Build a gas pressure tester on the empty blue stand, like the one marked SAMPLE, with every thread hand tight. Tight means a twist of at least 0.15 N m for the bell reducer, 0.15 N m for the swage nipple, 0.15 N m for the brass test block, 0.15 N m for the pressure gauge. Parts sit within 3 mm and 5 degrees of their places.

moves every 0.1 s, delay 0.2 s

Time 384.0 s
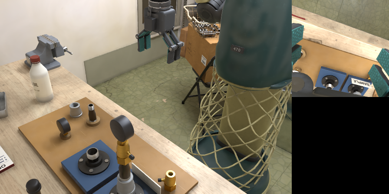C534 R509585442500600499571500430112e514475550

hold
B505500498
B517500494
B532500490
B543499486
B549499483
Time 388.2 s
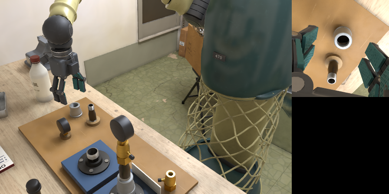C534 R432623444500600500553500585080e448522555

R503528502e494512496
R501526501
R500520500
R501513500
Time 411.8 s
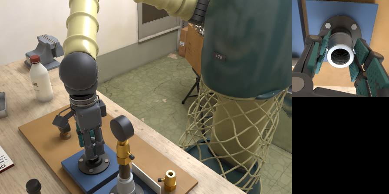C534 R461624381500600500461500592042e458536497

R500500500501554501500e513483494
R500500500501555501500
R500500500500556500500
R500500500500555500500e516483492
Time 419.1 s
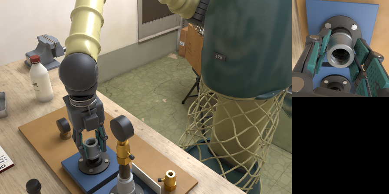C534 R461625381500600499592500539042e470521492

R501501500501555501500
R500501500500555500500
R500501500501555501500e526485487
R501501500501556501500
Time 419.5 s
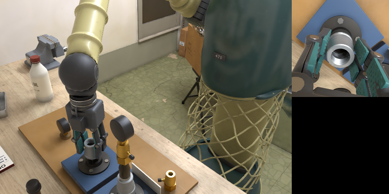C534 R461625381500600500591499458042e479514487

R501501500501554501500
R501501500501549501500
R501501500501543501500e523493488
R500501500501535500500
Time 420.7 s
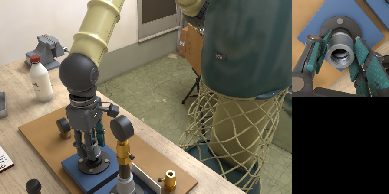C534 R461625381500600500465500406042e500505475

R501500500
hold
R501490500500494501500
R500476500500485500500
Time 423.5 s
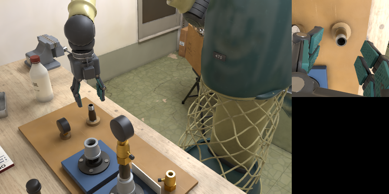C534 R452621433500600500590500544065e458508540

R501529500e493513491
R501522500
R501515500
R501509500
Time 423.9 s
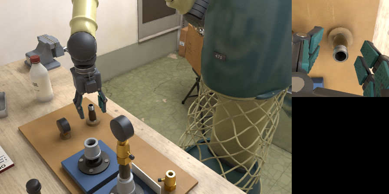C534 R452633433500600500590500544065e456513535

R501504500
hold
hold
hold
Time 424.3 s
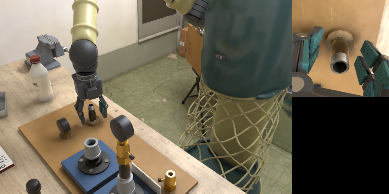C534 R452638433500600500590500544065e455514533

R500499499500500499460
R500500499500500499460
R500500500500500500460
R501500500500500500460
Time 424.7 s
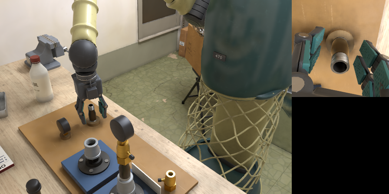C534 R452638433500600500590500544053e455515534

R501499500500500500475
hold
R500498500
R500490500
R501479499500497500500
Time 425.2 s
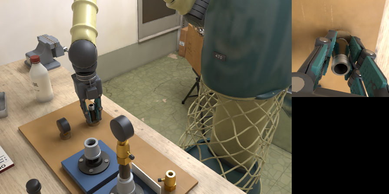C534 R452638433500600500590500544024e455515534

R502468495500484500500
R502461489500469500500e498501510
R503461479500457500500e495507502
R505466470500451500500e495511490
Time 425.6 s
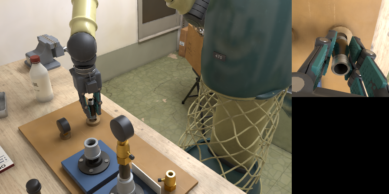C534 R452630433500600500585500553024e456512536

R508472463500448500500e496514479
R509476459500448500500e497516474
R508479457500448500500e498517469
R508481457500448500500e500517467
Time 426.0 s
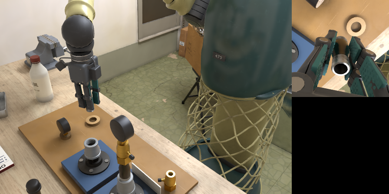C534 R454615421500600500530500595024e454516533

R509484456499448500500e502517465
R510487455499448500500e504518464
R509490456499450500500e505519463
R508495459499454500500e506519464
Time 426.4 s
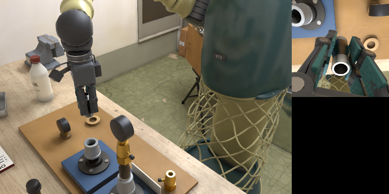C534 R457607402501600501455500589024e454524519

R506501467499462500500e506516470
R505506476499471500500e504515477
R504508486499483501500e502510487
R502509494e500507494
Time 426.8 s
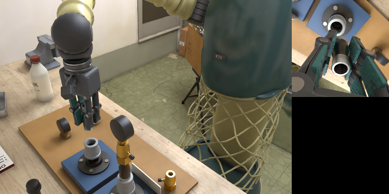C534 R460604385501600501409500541024e456532504

R501505498e500503498
hold
hold
hold
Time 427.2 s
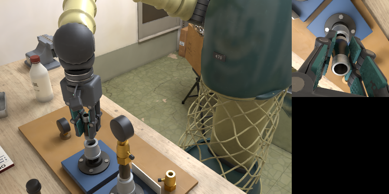C534 R461608381500600500404500527024e457535500

R501504501
R501508501
R501509500
R501507500
R501506500
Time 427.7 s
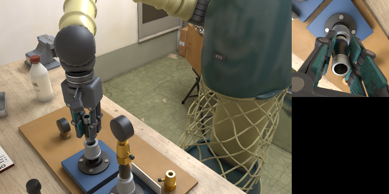C534 R461609381500600500404500527024e456536500

R500505500
R500503500
R500502500
hold
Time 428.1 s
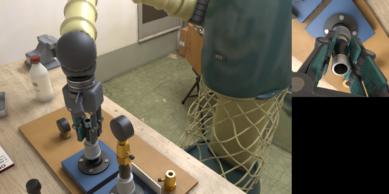C534 R462612381500600500404500527024e456537500

hold
hold
hold
R501500500500522500500
R501500500500544500500e506489497
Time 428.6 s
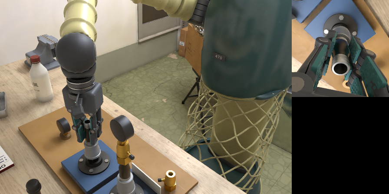C534 R461613381500600500404500527024e456537500

R501500499500552500500
R501500499500553500500e508487497
R501500500500553500500
R501500500500553500500
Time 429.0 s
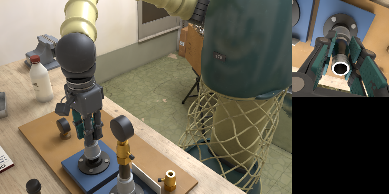C534 R461613381500600500437500578024e458533499

R501500500500553500500e512484495
R501500500500554500500
R501500500501555500500e514484494
R501500500501555501500
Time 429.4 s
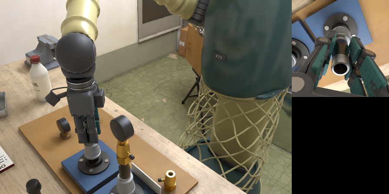C534 R461613381501600500512500599024e463526497

R501500500501555501500
R501500500501555500500e517483492
R501500500501556500500
R501500500501557500500e521483490
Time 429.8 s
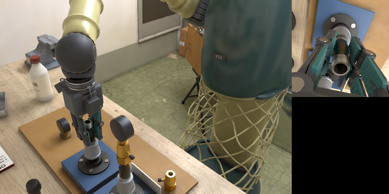C534 R461613381500600500581500558024e470518495

R501500500501558500500
R501501500501558500500e524484488
R501501500501558501500
R501501500501558501500
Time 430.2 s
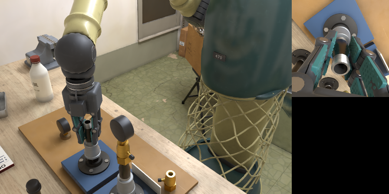C534 R461613381501600499597499477024e478511491

R501501500501558501500e528487486
R501501500501558501500
R501501500501558500500
R501501500501557500500
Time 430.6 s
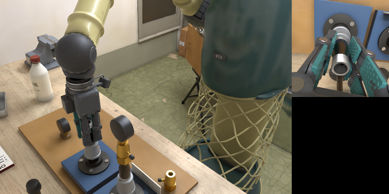C534 R461613381500600499545499411024e490504485

R501501500501552501500e530493484
R501500500501532501500
hold
hold
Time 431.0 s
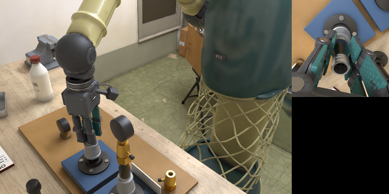C534 R461613381500600499468499405024e503500479

R501500500501500500515
hold
hold
R500500500
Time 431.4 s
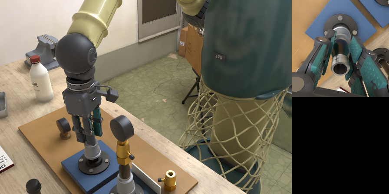C534 R462613381500600500464500407034e505500478

R500500500500499500500
R500500500500484500500
R500500500500462500500
R500500501500447499500
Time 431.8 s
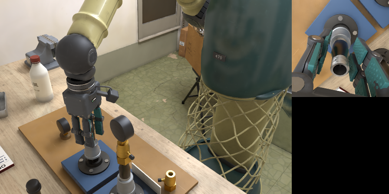C534 R462613380500600500468500405039e505500478

R500500501500442499500e466510518
R500500500500442499500
R500500499500443499500
R501500500500442499500e470516514
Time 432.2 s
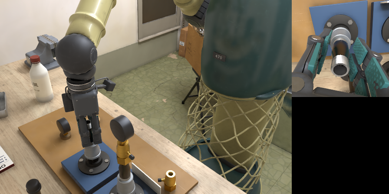C534 R462613381500600500544500410039e494503483

R501500500499442500500
R500500500499442500500
R500499500500442499500e475519511
R500500500500443499500
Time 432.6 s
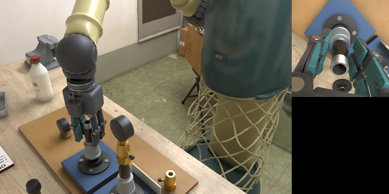C534 R462613381500600500594500465039e481509489

R500500500500444500500e478519509
R501500500500445500500
R501500500500446499500
R500500499500445499500e483519507
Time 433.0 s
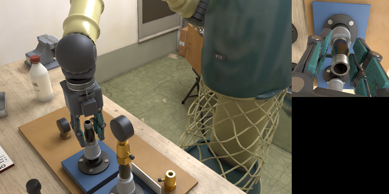C534 R461613381500600500588500548039e471517494

R499500500500445500500
R500500501500445500500e486518506
R501500500499445500500
R501500500500445500500e487518505
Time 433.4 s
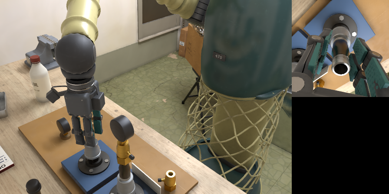C534 R461613381500600500514500599039e464524496

R500500500500446500500
R500501500500447499500
R500500500500448499500e491516502
R500500500500449500500
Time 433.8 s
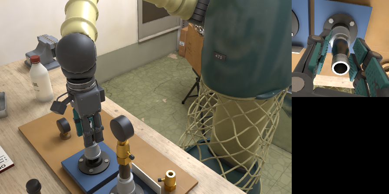C534 R461613381500600500437500578039e459532499

R500500500500465500500
R501500500500486500500
hold
hold
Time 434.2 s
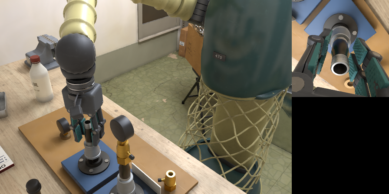C534 R461613381500600500404500528039e456537499

R500500500500501500461
hold
hold
hold
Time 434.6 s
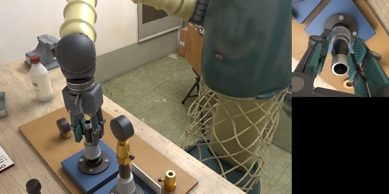C534 R461613381500600500404500528037e456537499

R501499500500501500500
R501499500500517500500e501498500
R500499500500539500500
R500500500500550500500e508487498
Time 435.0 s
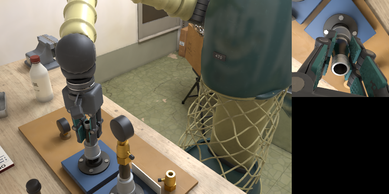C534 R461613381500600500405500532024e456537499

R501500500500552501500
R501500500500553500500e509486497
R500500500501553500500
R500500500501553500500e511485495
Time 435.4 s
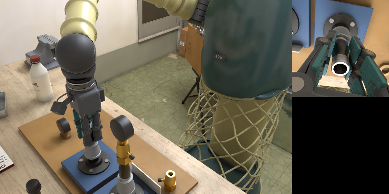C534 R461613381500600500451500587023e459532499

R500500500501554501500
R501500500501555501500e514482494
R501500500501555501500
R500500500501555500500e516483494
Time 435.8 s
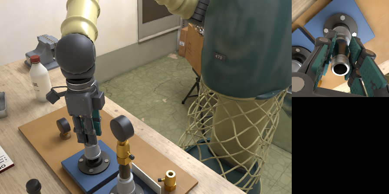C534 R461613381501600500529500596023e464525497

R500500500501555501500
R500500500501556501500e519482492
R500500500501556501500
R500500501501557500500
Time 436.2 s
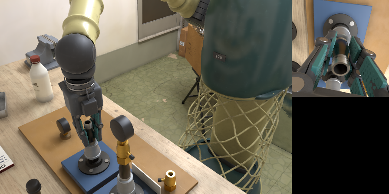C534 R461613381500600500590500543023e470518494

R501500501501558501500e524483489
R501500501501558501500
R500501501501558501500
R500501501501558501500
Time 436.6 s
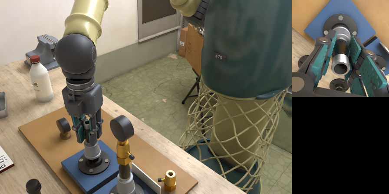C534 R461613381500600500592500460024e479510490

R500501500501558501500e529487485
R500501501501558501500
R500501501501558501500
R500501501502555501500
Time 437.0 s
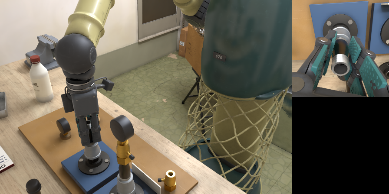C534 R461613381501600499528499404023e491503485

R500501501501536501500
Re507499496
R500501501501502500500
hold
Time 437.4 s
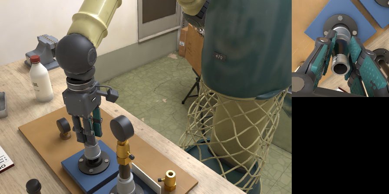C534 R462613381500600499464499407023e504500478

R500500500500500500500
hold
hold
hold
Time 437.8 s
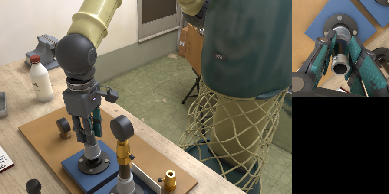C534 R461613381500600499463499407023e503500478

R500500500500500500500
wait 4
R500500500500500500515
hold
hold
hold
